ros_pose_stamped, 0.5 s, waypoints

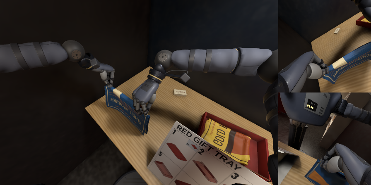R 368 -25 1039, -23 2 -97, -66 73 17, 0, tips 15 38 125, 22 50 126, 3 52 126, -13 47 121, -27 49 110. L 533 150 1038, -18 -2 -98, -74 66 12, 0, tips 14 -42 125, 21 -48 125, 2 -52 126, -13 -47 122, -28 -48 110. Base. Head 0 49. Camera 128 0 1440, 66 0 -75, 0 -100 0
right_pose: {position: {x: 0.3680, y: -0.0255, z: 1.0385}, orientation: {x: 0.364, y: -0.924, z: -0.051, w: 0.103}}
right_gripper: {position: 0.0000}
right_thumb: {thumb_x: 0.0146, thumb_y: 0.0382, thumb_z: 0.1252}
right_index: {index_x: 0.0216, index_y: 0.0502, index_z: 0.1256}
right_middle: {middle_x: 0.0031, middle_y: 0.0522, middle_z: 0.1259}
right_ring: {ring_x: -0.0130, ring_y: 0.0470, ring_z: 0.1213}
right_little: {little_x: -0.0272, little_y: 0.0493, little_z: 0.1097}
left_pose: {position: {x: 0.5331, y: 0.1504, z: 1.0378}, orientation: {x: 0.409, y: -0.908, z: -0.027, w: 0.087}}
left_gripper: {position: 0.0000}
left_thumb: {thumb_x: 0.0144, thumb_y: -0.0425, thumb_z: 0.1248}
left_index: {index_x: 0.0210, index_y: -0.0483, index_z: 0.1250}
left_middle: {middle_x: 0.0024, middle_y: -0.0517, middle_z: 0.1265}
left_ring: {ring_x: -0.0127, ring_y: -0.0467, ring_z: 0.1219}
left_little: {little_x: -0.0279, little_y: -0.0484, little_z: 0.1097}
base: {forward: 0.0000, left: 0.0000, turn_left: 0.000}
head: {pan: -0.001, tilt: 0.852}

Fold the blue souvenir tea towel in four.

right_pose: {position: {x: 0.3499, y: -0.0101, z: 1.0424}, orientation: {x: 0.361, y: -0.924, z: -0.065, w: 0.108}}
right_thumb: {thumb_x: 0.0195, thumb_y: 0.0763, thumb_z: 0.1060}
right_index: {index_x: 0.0192, index_y: 0.0297, index_z: 0.1163}
right_middle: {middle_x: 0.0050, middle_y: 0.0416, middle_z: 0.1206}
right_ring: {ring_x: -0.0129, ring_y: 0.0474, ring_z: 0.1216}
right_little: {little_x: -0.0271, little_y: 0.0496, little_z: 0.1097}
left_pose: {position: {x: 0.5159, y: 0.1668, z: 1.0424}, orientation: {x: 0.410, y: -0.906, z: -0.041, w: 0.093}}
left_thumb: {thumb_x: 0.0198, thumb_y: -0.0786, thumb_z: 0.1053}
left_index: {index_x: 0.0188, index_y: -0.0296, index_z: 0.1163}
left_middle: {middle_x: 0.0048, middle_y: -0.0393, middle_z: 0.1200}
left_ring: {ring_x: -0.0127, ring_y: -0.0475, ring_z: 0.1219}
head: {pan: -0.001, tilt: 0.855}
